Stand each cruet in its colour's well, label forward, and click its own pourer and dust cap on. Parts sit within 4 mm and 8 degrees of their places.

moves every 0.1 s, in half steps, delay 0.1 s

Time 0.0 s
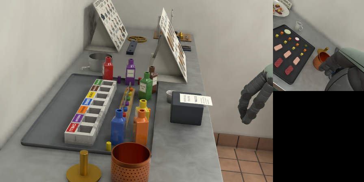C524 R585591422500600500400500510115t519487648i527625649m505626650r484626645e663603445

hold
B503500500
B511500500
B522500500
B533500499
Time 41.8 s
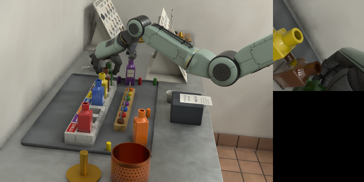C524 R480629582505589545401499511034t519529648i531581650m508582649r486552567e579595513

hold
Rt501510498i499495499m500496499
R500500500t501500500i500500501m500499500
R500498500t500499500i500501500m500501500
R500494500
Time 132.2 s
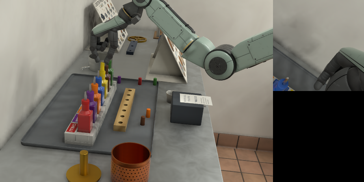C524 R476604552495600501401495511002t520541649i522571650m508553589r486549579e575589514

Rt500505500i500496500
Rt500505500i500496500
R500502500t500505500i500496500
R500502500t500505499i501495500
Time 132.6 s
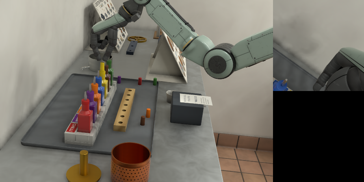C524 R476604552495600501401495511000t520547649i522567650m508552590r486549579e575589514

R500504500t499501499i500497500
Rt500508498i501493498m500500499r500500499
R502504499t500510497i501491497m500500496r500500496
R502506499t501510497
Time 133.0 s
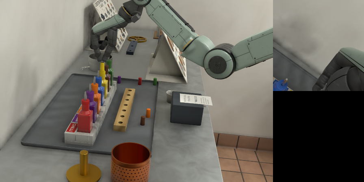C524 R476604551495600501401495511000t519550649i522564650m508552588r486549578e575589514

R500514500t501504499i501497499m500500496r500500496
R500520500m500500496r500500497
R500528500t501507498i501492497r500501497
R499534498t502516494i503482493m500500497
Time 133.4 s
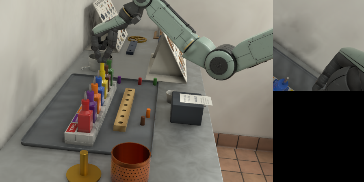C524 R477606551494600501401494511000t519551648i522565651m508553583r486549573e576590514

R497534500t503524489i504474488m500500497r500501497
Ri505474488m500500496r500501497
Rt504522490r500501497
Rt503522491m500501497r500501497
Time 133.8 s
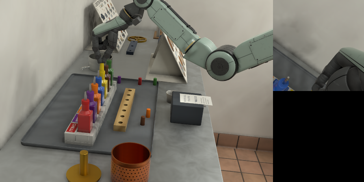C524 R477606551493600501401493511000t518553647i523565650m508553579r486550570e576590514

Rm500501497r500501498
R497530500t504522491i505475489
R497516502t503512495i503485493m500499502r500499502
R497500502t502493500i500503498m500499506r500498507
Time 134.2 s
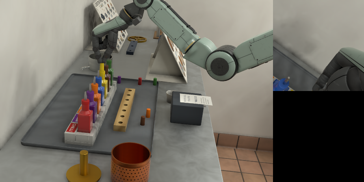C524 R477606551494600501401494511000t518552647i522565650m508553577r486551568e576590514

R503480508t501480501i498516500m500500508r500497509
R515464516502500499500t501479501i498517500m500500506r500499507
R545476544506500501500t500484501i498514501r500499506
R571502572507500500500m500500503r500500503
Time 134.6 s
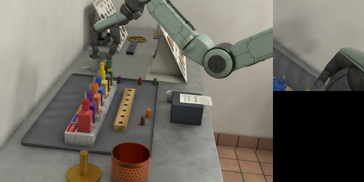C524 R481601556495600503401495511015t519532648i521580650m508553585r486549578e577590517

R582530586509500498500m500500503
R581544589510500497500
R582552586510500497500m500500502
R582550583512500499500m500500502
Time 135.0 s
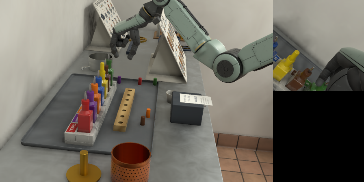C524 R499610576496599510401495510018t519530648i520582650m508553588r486548580e588597523

R581548582514500499500m500500502
R582550583513500498500
R582552583512500496500
R579556583512500499500
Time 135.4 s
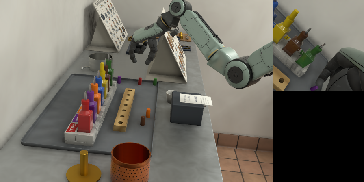C524 R518621595497598520401495510018t519530648i520582650m508552589r486548580e600602527

R569562573510500500500
R557564560509500498500
R536558535506500498500
R515546514
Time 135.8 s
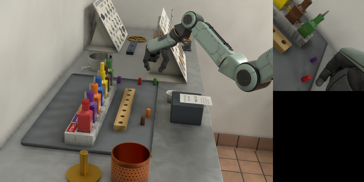C524 R530634608497597525401495509018t519530648i520582650m508552589r486548580e608606528

R504524502
R500506500
hold
hold
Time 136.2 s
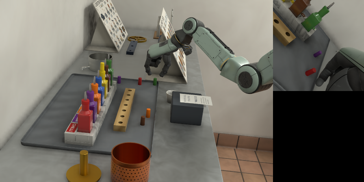C524 R531637609497597526401495509018t519530648i520582650m508552589r486548580e609606528

R499512498t500503500i500498500
R499524498t500504500i500496500
R499528498t500504500
R500524500t500504500i500496500
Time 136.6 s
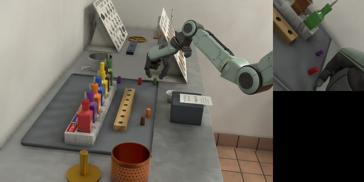C524 R531641609498597526401495509013t519534648i520579650m508552589r486548580e609607527

R500518500t500504500i500496500
R500510500i500496500
R500504500t500503500i501496500
Rt500503500i501496500
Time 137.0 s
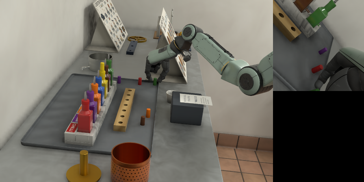C524 R531644609498597526401495509007t520538648i521575650m508552590r486548580e610608526

R500500500t500504500i501496500
Rt500504500i500496500
Rt500504500i500496500
Rt500501500i500499500
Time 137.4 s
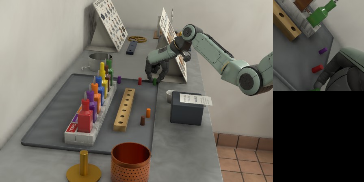C524 R531644609498597526401495509002t520541649i521571650m508553590r486548580e610608526

R499496498t500504498i500496498m500500499r500500499
R492480496502502499500t500508497i501492497m500499496r500500496
R480460490502506499500t501509497i502491497
R455442476500512500500m500500496r500500496
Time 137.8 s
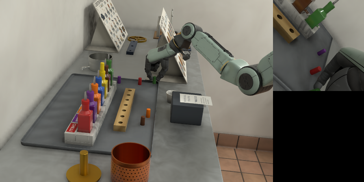C524 R529640608498596526401495511000t519542648i522570650m508552587r486548576e608607526

R431430464500518500500m500500496r500500497
R418426457500524500500m500500496r500500497
R414426455500528500500m500500496r500501497
R412424456500530500500
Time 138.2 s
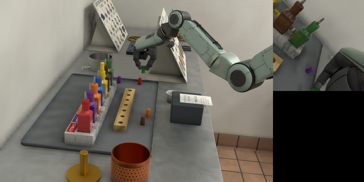C524 R512624599503597526404495529000t519542648i522570650m508552582r486549573e596602523

R412424456500530500500m500500496r500501497
R411424454502528499500
R412426456503526500500m500500497r500501497
R418432457501524502500m500501498
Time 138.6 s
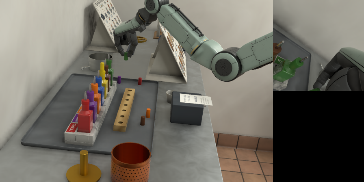C524 R492607589509596525413495549000t519542648i522570650m508552578r486550570e579590519

R426446461500520500500
R447474472500512500500m500502498r500502499
R471502484501506502500
R488510494
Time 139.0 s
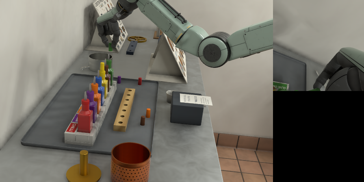C524 R480601583512596524419495558001t519542648i522570650m508554576r486552568e569580516

hold
hold
hold
R502506499
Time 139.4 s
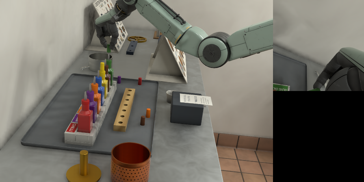C524 R480601583511596524419495558001t519542648i522570650m508555575r486552568e569581516

R503514500
R503526500
R502534499
R500532500
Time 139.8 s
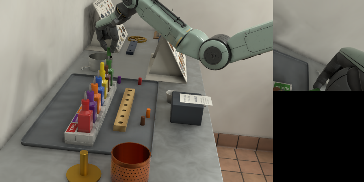C524 R480607583511596524419495558001t519542648i522570650m508555575r486552568e571583515

R500524500
R502512499
R502504499t502508498
hold
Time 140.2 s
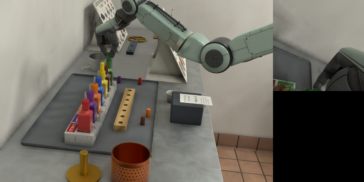C524 R480610583511596524419494558001t519542648i522570650m508555575r486552568e572585515

hold
R500500500t501504499i500496499
Rt499500500i500499500
R500500500t500499500i500501500
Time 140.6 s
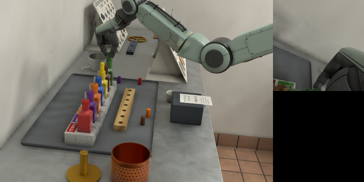C524 R480610583511596524419494558002t520541648i522571650m508555575r486552568e572585515

hold
Rt500499500i500501500
Rt500499500i500501500
Rt500497500i500503500
hold
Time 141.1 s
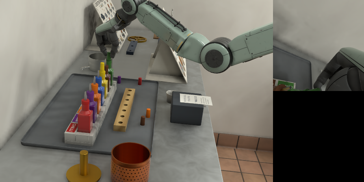C524 R480610583511596524419495558005t519539648i522573650m508555575r486552568e572585515

Rm500500502r500499502
R500496500t500501500i499499500m500498514r500496512
R500478500494500505500t500504500i499496500
R502462503486500511500
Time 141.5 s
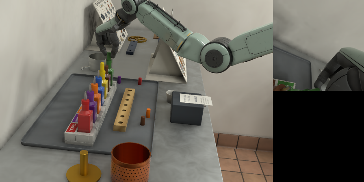C524 R480608582510597522419495558005t519539648i521573650m508552586r487548577e572584515

R504468509473498518500t500504500i500496500
R503482510467498522500t500503500i501496500
R502492509478500517500t500503500i501496500
R501500502t500503500i501495500
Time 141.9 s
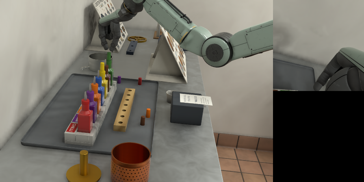C524 R480603584496600504419495559000t520543648i522568650m508552589r486548579e574582522

R499504496t500503500i500496500
Rt500503500i500495500
R500502500t500503500
Rt500503500
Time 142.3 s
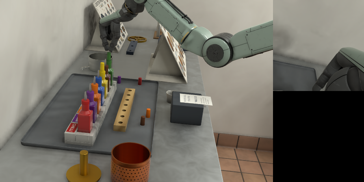C524 R480604583496600504419495559000t520546648i522564651m508552589r486548580e575582522

R501504502t499504501
R500508500t500501499i501497499
R499514498t500504498i501494498m500500498r500500498
R500518500m500500496r500500497
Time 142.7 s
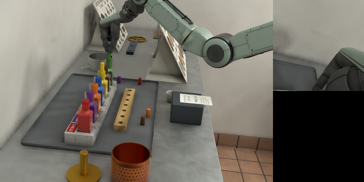C524 R480605583496600504419494559000t519547648i523563650m508553589r486548579e575583522

R502524499t501508498i501491498r500500497
R502532499t502517494i503482493m500500496r500500497
R500534500t503526490i505474488m500500496r500500497
Ri505474488m500500496r500500497
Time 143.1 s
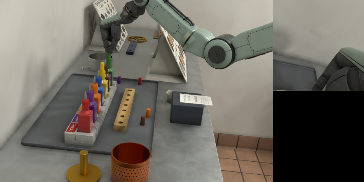C524 R481606583495600505419493559000t519549648i522562650m508553584r486548575e575584522

Rm500500496r500500497
Rm500500496r500501497
Rr500501497
R499540498m500500497r500501497
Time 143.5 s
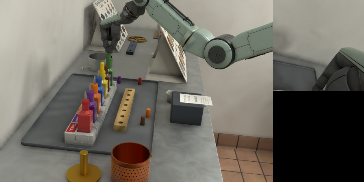C524 R480606583495600505419493559000t518550648i522562650m508553579r486549571e575584522

R499546498m500501497r500501497
hold
Rr500501498
Rr500502499
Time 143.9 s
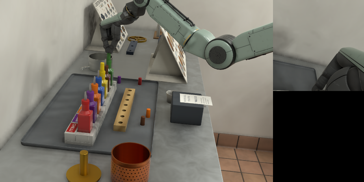C524 R480606583494600505419492559000t518550648i522562650m508554576r486550568e575584521

hold
R498542501t504523491i505475489
R498522501t503513495i503485494m500500503r500499502
R501500502t502495499i500505499m500500507r500499506
R505482506t501482501i497521501m500497510r500497510
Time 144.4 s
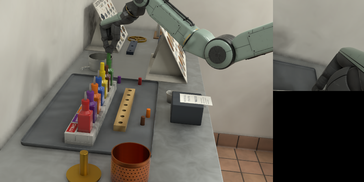C524 R481606583495600504419494559000t519549648i523562650m508554577r486551569e575583522

R514474512t501482501i497520500m500498509r500498509
R542496529i498515500m500500503r500499506
R568536544t500494500m500500503r500499503
R575566554m500501502
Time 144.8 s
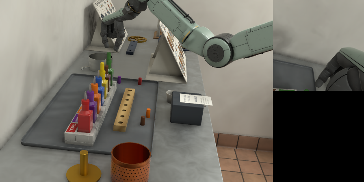C524 R487604588496600504419494559016t520532649i520581650m508552586r486549579e580586525

R572580556
R569584553m500501502
R569582549
R566576545500502500500
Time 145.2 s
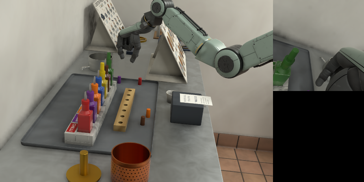C524 R503622600496600504419495559018t520531648i520582650m508552589r486548580e592596527

R558570541
R540554530
R520538517
R509518506
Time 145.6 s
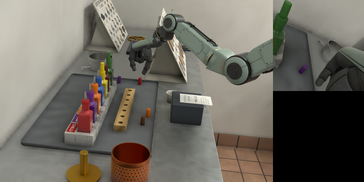C524 R514636608496600503420495559018t520531648i520582650m508553590r486548580e598600528

R502504499
hold
hold
R500512500t500501500i500499500
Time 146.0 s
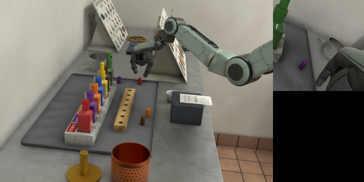C524 R514637608496600504420495559018t520531648i520582650m508553590r486548580e598600528

R498524501t500504500i500496500
R499530498
R499526498t500504500i500496500
R500518500t500503500i500496500
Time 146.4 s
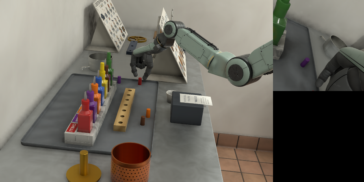C524 R514642608496600503420495559013t520534648i521579650m508553590r486548580e599601527

R500508500t499503500i500496500
R500504500t500503500i501496500
Rt500503500i501495500
Rt500503500
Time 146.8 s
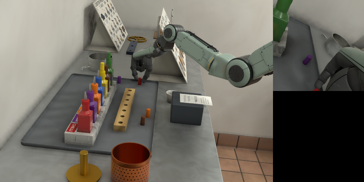C524 R514644608496600503420495559007t519537648i521574650m508553590r486548580e599601527

Rt500503500i500496500
Rt500503500i500496500
Rt500499500i500499500
R502496499t500503499i500497499m500500499r500500499
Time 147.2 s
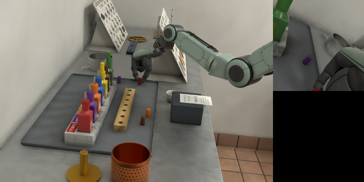C524 R514644608496600504420495559003t520540649i521571651m508553590r486548580e599601527

R498478494t501507498i501493498m500500496r500500497
R494458482t501510497i501491497r500500496
R481446452m500500496
R470444420t501510497i501491497m500500496r500500496
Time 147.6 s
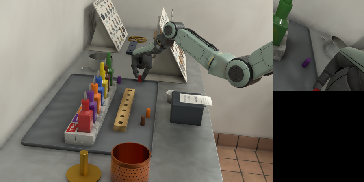C524 R513638605496600504420494559001t519541648i522569650m508553586r487548577e598602525

R463448400m500500496
R459452391t502509498m500500496r500500497
R459458388m500500496r500501497
R460458390
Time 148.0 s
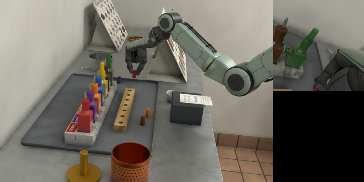C524 R505626583496600504420494559001t519541648i522569650m508553582r487548573e594606514

R460458390m500500496r500501497
R459456388
R457456389m500501497r500501497
R459456391
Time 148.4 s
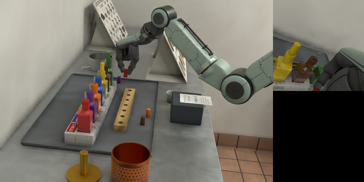C524 R496617558496600504420494559001t519541648i522569650m508553577r486549570e588607504

R459456391
R459458391r500502499
R460458390
R460456390
